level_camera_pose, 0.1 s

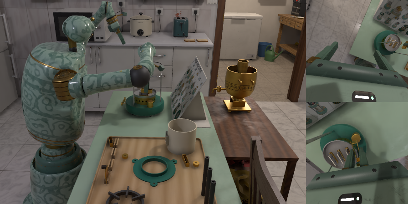R -30 553 1404, 0 100 -1, -23 -1 -97, 14. L -186 360 1748, 41 91 8, 18 0 -98, 110. Base. Camera 705, 0 41 91, 100 -1 0
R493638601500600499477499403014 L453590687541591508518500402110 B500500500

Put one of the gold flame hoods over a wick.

R489638610500600500483500401000 L454590687
